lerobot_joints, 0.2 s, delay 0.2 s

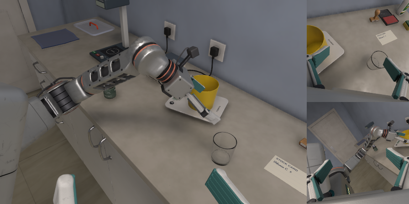R joints 88 30 -1 143 -113 96 33, 326 -92 1323, 30 95 -7, 87 -31 -38, 144. L joints 88 34 -50 98 -145 95 -8, 740 144 1061, 62 -39 -68, -54 -84 -1, 144. Torso joints 200. Camera 246 -198 1520, 49 62 -61, 78 -63 -1
{"right_j1.pos": 87.6, "right_j2.pos": 29.8, "right_j3.pos": -1.3, "right_j4.pos": 142.7, "right_j5.pos": -112.7, "right_j6.pos": 95.8, "right_j7.pos": 33.0, "right_grip.pos": 100, "left_j1.pos": 87.6, "left_j2.pos": 33.7, "left_j3.pos": -50.4, "left_j4.pos": 97.7, "left_j5.pos": -145.4, "left_j6.pos": 95.2, "left_j7.pos": -7.5, "left_grip.pos": 100, "t1.pos": 199.7}

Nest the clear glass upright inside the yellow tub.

{"right_j1.pos": 87.7, "right_j2.pos": 29.8, "right_j3.pos": -1.3, "right_j4.pos": 142.7, "right_j5.pos": -112.8, "right_j6.pos": 95.8, "right_j7.pos": 33.1, "right_grip.pos": 100, "left_j1.pos": 88.3, "left_j2.pos": 28.4, "left_j3.pos": -51.8, "left_j4.pos": 100.7, "left_j5.pos": -144.4, "left_j6.pos": 98.4, "left_j7.pos": -8.0, "left_grip.pos": 100, "t1.pos": 199.6}
